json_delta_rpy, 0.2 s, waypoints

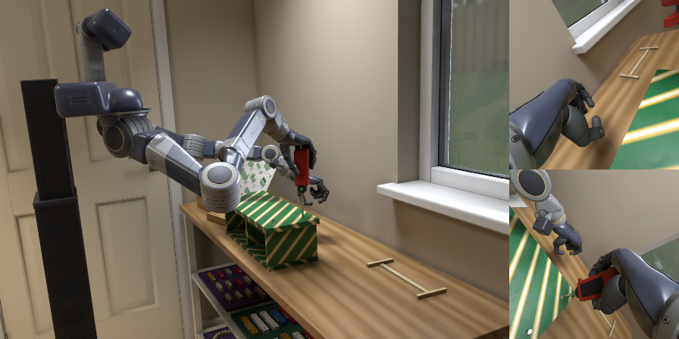R 561 -212 1057, 15 -5 -99, 92 37 12, 34, tips -5 19 121, 21 64 124, 6 74 125, -13 78 121, -27 68 109. L 678 -113 899, 6 -31 -95, -77 59 -25, 8, tips 18 -30 107, 18 -64 108, 6 -43 74, -10 -40 66, -22 -39 59. Base. Camera -62 -1394 1330, 37 91 -20, 92 -39 -6

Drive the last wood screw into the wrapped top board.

{"right": {"position": {"x": 0.2, "y": -0.4, "z": -13.7}, "rotation": {"roll": 0.6, "pitch": 1.2, "yaw": -1.2}, "grip": 0.21, "thumb": {"thumb_x": 20.6, "thumb_y": 29.6, "thumb_z": -5.3}, "index": {"index_x": -0.8, "index_y": -6.4, "index_z": -1.6}, "middle": {"middle_x": -1.3, "middle_y": -11.3, "middle_z": -2.4}, "ring": {"ring_x": 0.9, "ring_y": -3.4, "ring_z": -0.4}, "little": {"little_x": 0.1, "little_y": 0.7, "little_z": 0.0}}, "left": {"position": {"x": 1.1, "y": -0.4, "z": -1.0}, "rotation": {"roll": 0.1, "pitch": 0.1, "yaw": 0.0}, "thumb": {"thumb_x": -0.4, "thumb_y": 0.3, "thumb_z": -0.1}, "index": {"index_x": 0.0, "index_y": 0.4, "index_z": -0.1}, "middle": {"middle_x": 0.0, "middle_y": -0.8, "middle_z": -0.7}, "ring": {"ring_x": 0.0, "ring_y": 0.2, "ring_z": -0.6}, "little": {"little_x": 0.3, "little_y": 0.2, "little_z": -0.6}}}
